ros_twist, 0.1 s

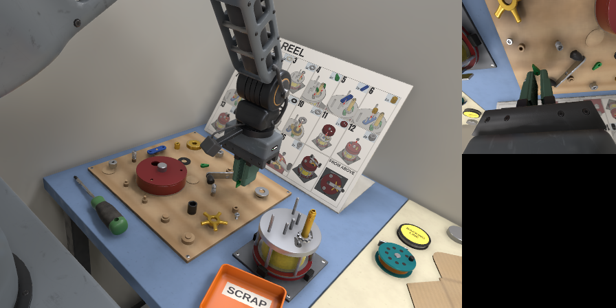R 555 33 55, 1 0 -100, -3 100 0, 9. Base. Camera 58 -277 455, 70 49 -52, 64 -75 15

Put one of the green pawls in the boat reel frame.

twist: {linear: {x: -0.028, y: -0.050, z: 0.025}, angular: {x: 0.00, y: -0.01, z: -0.69}}
gripper: {position: 0.007}
cmd_vel: {linear: {x: 0.000, y: 0.000}, angular: {z: 0.00}}
